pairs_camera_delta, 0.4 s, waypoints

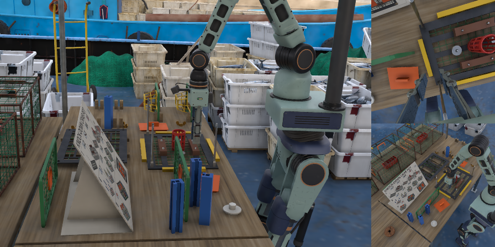R 36 45 1677, -5 95 31, -12 -31 94, 36. Base. Camera 681, 4 -95 -31

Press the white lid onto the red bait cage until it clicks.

position x=+44 y=+59 z=-122 rotation rx=-0.3 ry=-0.4 rz=-0.6
